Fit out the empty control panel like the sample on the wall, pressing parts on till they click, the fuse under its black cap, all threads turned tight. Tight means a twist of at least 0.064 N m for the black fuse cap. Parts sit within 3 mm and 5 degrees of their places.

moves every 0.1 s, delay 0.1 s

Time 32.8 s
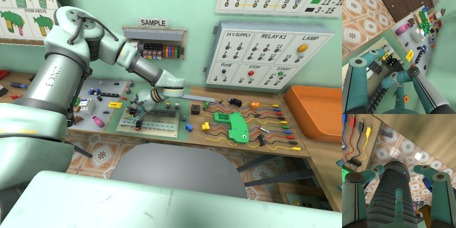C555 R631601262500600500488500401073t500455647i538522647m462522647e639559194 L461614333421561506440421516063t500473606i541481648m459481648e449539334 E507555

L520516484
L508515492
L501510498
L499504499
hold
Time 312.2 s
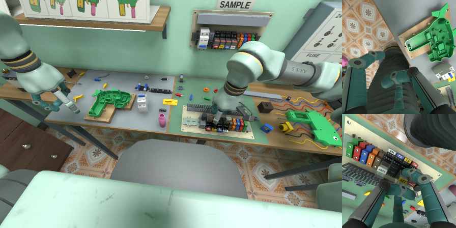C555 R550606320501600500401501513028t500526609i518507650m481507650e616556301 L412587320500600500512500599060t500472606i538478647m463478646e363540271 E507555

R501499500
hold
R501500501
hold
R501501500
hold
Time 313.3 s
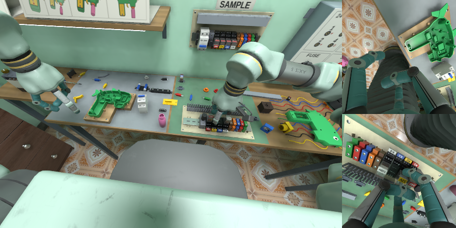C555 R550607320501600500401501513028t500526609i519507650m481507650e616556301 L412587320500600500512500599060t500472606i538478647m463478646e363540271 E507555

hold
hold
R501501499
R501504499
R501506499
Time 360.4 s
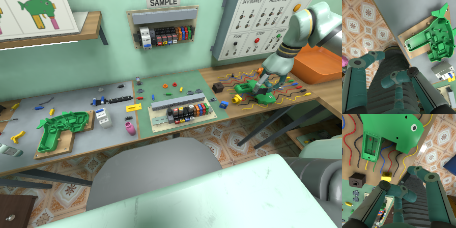C555 R598597352502600495522495403045t500527606i529513649m470513650e633548295 L386587280500600500474500596060t500472606i538478647m463478646e358540216 E485555

R454499490498454508500
R454499490498454508500
R453498490499455508500
R453499490499456508500
R452499490500456509500
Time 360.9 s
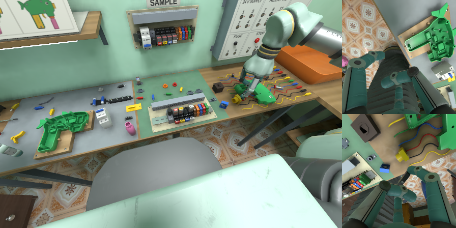C555 R577597348495599491581499441045t500527606i529513649m470513650e629546303 L386587280500600500474500596060t500472606i538478647m463478646e358540216 E485555

R450499489500457509500
R449499489501459509500
R448500488501462509500
R448501489502465509500
R454504490502470508500e478498523
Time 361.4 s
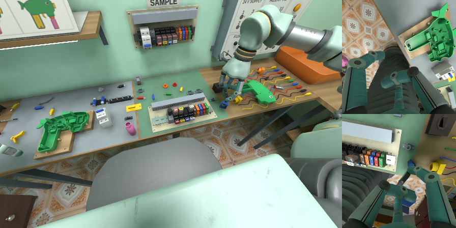C555 R556597344490599487599510496045t500527606i529513649m470513650e622544311 L386587280500600500474500596060t500472606i538478647m463478646e359540216 E485555

R462507492502476506500e480499520
R477511494501485504500
R489513496
R498509498
R501504499500500501500
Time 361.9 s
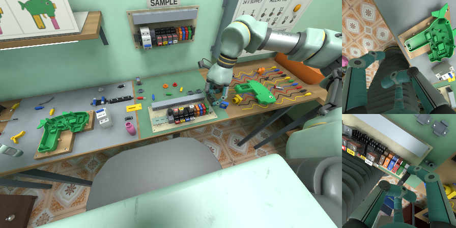C555 R543602341487598485596516524045t500527606i529513649m470513650e615545319 L386587280500600500474500596060t500472606i538478647m463478646e359541216 E485555

hold
hold
hold
hold
hold
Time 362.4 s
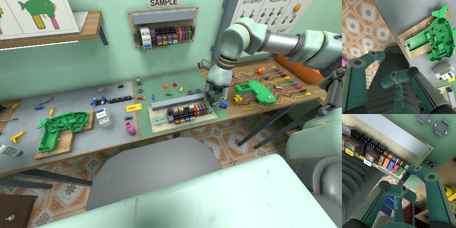C555 R543603341486598485596517524045t500527606i529513649m470513650e615546319 L386587280500600500474500596060t500472606i538478647m463478646e359541216 E485555

R501499500
R502499500
hold
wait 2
R502498498500500506500
R503497498501499512500
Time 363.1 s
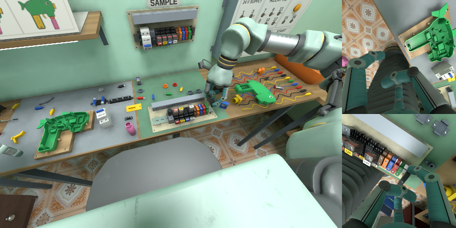C555 R544603341486598485596517524045t500527606i529513649m470513650e615546319 L386587280500600500474500596060t500472606i538478647m463478646e359541216 E485555

R503497498501500512500
hold
hold
hold
hold
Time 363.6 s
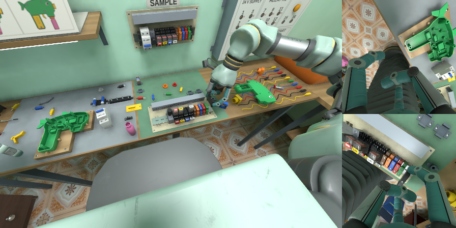C555 R544602341474596486593528524045t500527606i529513649m470513650e620548314 L386587280500600500474500596060t500472606i538478647m463478646e358541216 E485555

hold
hold
hold
hold
R500500499497500499500
R499504499495500498500
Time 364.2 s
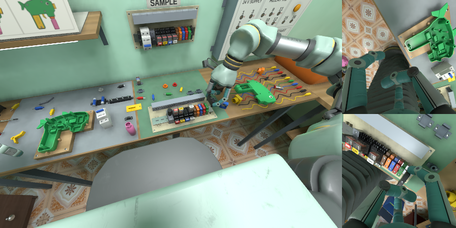C555 R544602341474596486593528524045t500527606i529513649m470513650e620548314 L386587280500600500474500596060t500472606i538478647m463478646e359541216 E485555

R499516499495500498500
R499526498
R500523499
hold
R501502499
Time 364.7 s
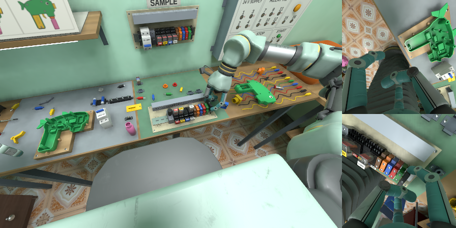C555 R543610341476595481593528522045t500527606i529513649m470513650e618551316 L386587280500600500474500596060t500472606i538478647m463478646e359541216 E485555

hold
hold
hold
R500499500
R500501500
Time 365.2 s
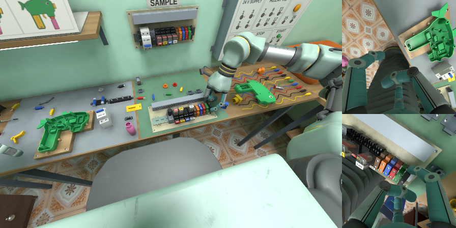C555 R544610341476595481593528522045t500527606i529513649m470513650e618551316 L386587280500600500474500596060t500472606i538478647m463478646e359541216 E485555

R500503500
R501505500
R501505499
R501504499
R501502498
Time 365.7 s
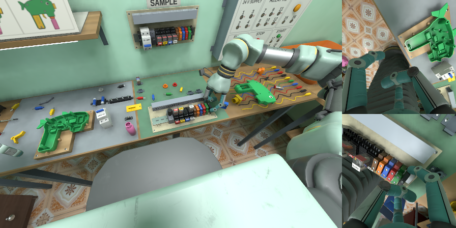C555 R544613341476595481593528522045t500527606i529513649m470513650e618552316 L386587280500600500474500596060t500472606i538478647m463478646e359541216 E485555

R501501497
R501500496503500501500
R501501496506500502500
R501501496508500503500
R501501497507500502500
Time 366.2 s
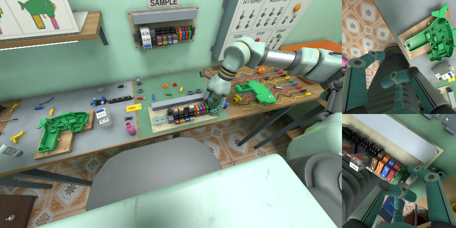C555 R544614340475596487593528524045t500527606i529513649m471513650e620553314 L386587280500600500474500596060t500472606i538478647m463478646e359541216 E485555

R501500497505500502500
hold
R500499499
hold
hold
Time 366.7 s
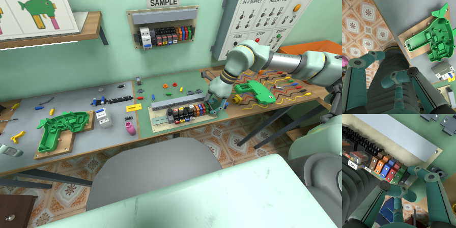C555 R544614340473596491593528525045t500527606i529513650m471513650e622554312 L386587280500600500474500596060t500472606i538478647m463478646e359541216 E485555

hold
R501491499
R501482499
R501475499
R500474499
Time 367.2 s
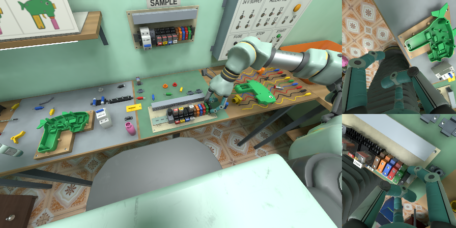C555 R544609340473596491592529525045t500527606i529513650m471513650e622552312 L386587280500600500474500596060t500472606i538478647m463478646e359541216 E485555

R500476499
R500480499
R500487500
hold
hold
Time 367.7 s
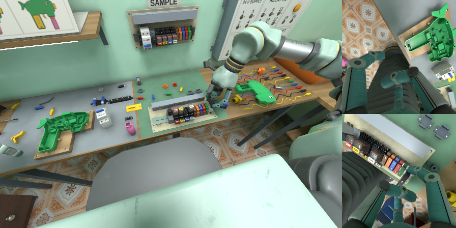C555 R544602340473596491593528525045t500527606i529513650m471513650e622549312 L386587280500600500474500596060t500472606i538478647m463478646e359541216 E485555

hold
R501498501497500504500
R501497502495500508500
R501497502495500508500
hold
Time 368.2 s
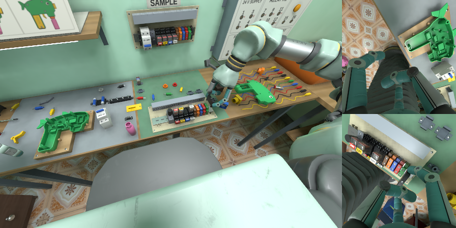C555 R544601340467593487590536524045t500527606i529513650m471513650e623551311 L386587280500600500474500596060t500472606i538478647m463478646e359541216 E485555

R501499500499500502500
hold
hold
hold
hold
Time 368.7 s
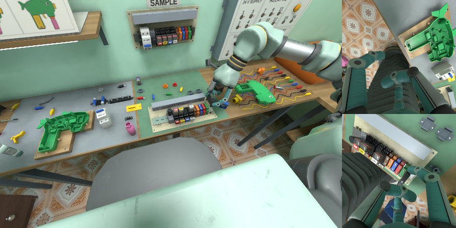C555 R544601341465593486590538523045t500527606i529513650m471513650e623551311 L386587280500600500474500596060t500472606i538478647m463478646e359541216 E485555

hold
hold
R500499498
hold
R500499498
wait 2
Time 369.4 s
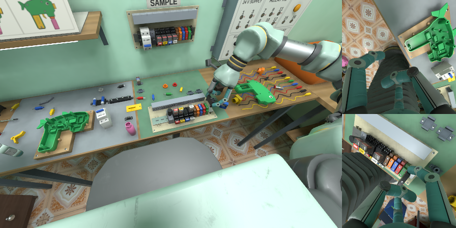C555 R543601340465593486590537523045t500527606i529513650m471513650e623551311 L386587280500600500474500596060t500472606i538478647m463478646e359541216 E485555

R500500499499500499500
R500502499497500499500
R500510499
R500519499
R500522499
R500519499e499504501
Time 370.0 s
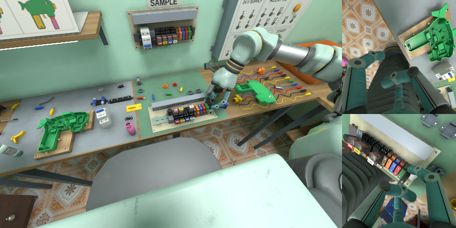C555 R543607340466592483590537522045t500527606i529513649m470513650e622553312 L386587280500600500474500596060t500472606i538478647m463478646e359541216 E485555

R500512499
R499506499
R499502499
hold
hold
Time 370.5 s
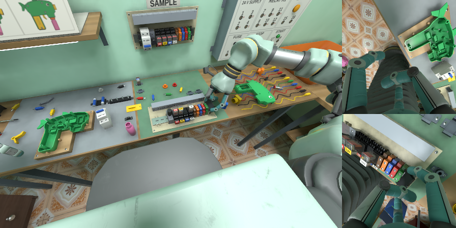C555 R544610341466593483590537522045t500527606i528513649m470514650e622553312 L386587280500600500474500596060t500472606i538478647m463478646e358541216 E485555

R498495499
R498488499
R498484499
R499483499
R500488498
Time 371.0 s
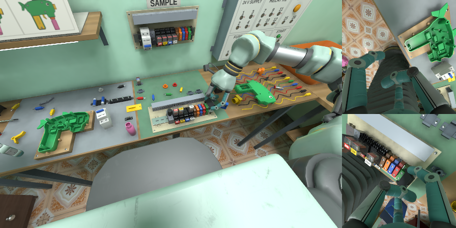C555 R543606340466593483590537522045t500527606i529514650m470514650e622552312 L386587280500600500474500596060t500472606i538478647m463478646e359541216 E485555

hold
R501498499
hold
hold
hold
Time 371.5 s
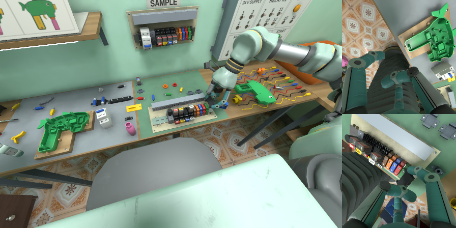C555 R543604340466592483590537522045t500527606i529514650m470514650e622551312 L386587280500600500474500596060t500472606i538478647m463478646e359541216 E485555

R502495499497508499500
R503492500494517497500
R504488500489530494500
R505487500486539492500
R505488500483547492500
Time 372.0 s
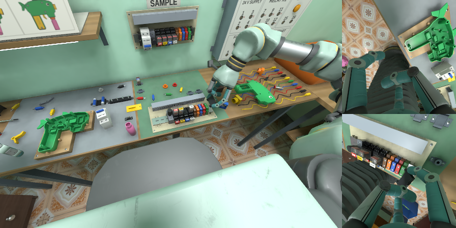C555 R544601340466593483594532489045t500527606i529514650m470514650e623551311 L386587280500600500474500596060t500472606i538478647m463478646e359541216 E485555

R505489500482551491500
R505493500480553491500
R505495500480553491500e500497499
R504497500480553491500
R504498499480553491500
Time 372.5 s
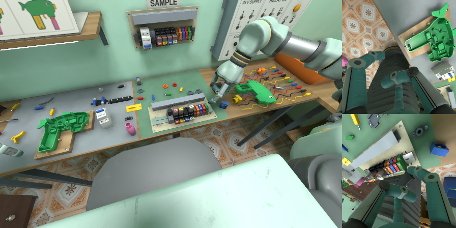C555 R546598341466592483557506418045t500527606i529514650m470514650e624549310 L386587280500600500474500596060t500472606i538478647m463478646e359540216 E485555

R504499500480553491500
R504501500480553492500
R504502500479553491500
R505502499479553491500
R505502500479553491500
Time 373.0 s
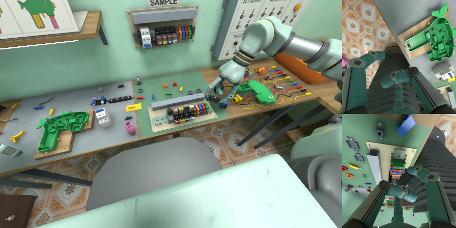C555 R548598341464592483486476404045t500527606i529514650m470514650e625550309 L386586280500600500474500596060t500472606i538478647m463478646e359540216 E485555

R505502500479552491500
R505504500479551492500e502500497
R505504500480548492500
R504506500483542493500
R503508499486534494500
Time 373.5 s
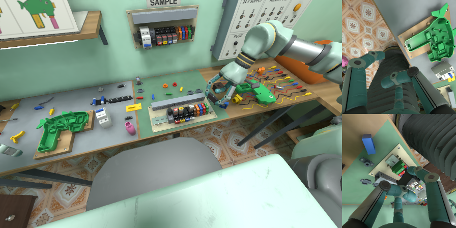C555 R550601342463591482418459460045t500527606i529514650m470514650e626551307 L386586280500600500474500596060t500472606i538478647m463478646e359540216 E485555

R502511499492521496500
R501512499
R501509499499502500500
hold
hold
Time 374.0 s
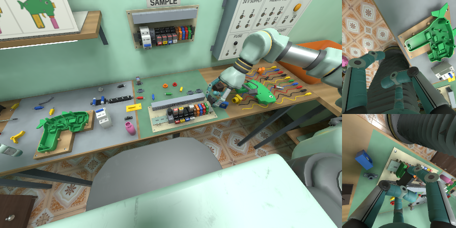C555 R551605342462591482411459479045t500527606i529514650m470514650e627553306 L386586280500600500474500596060t500472606i538478647m463478646e359540216 E485555

hold
R500500499501501500500
R500502499
R500509499
R500516499
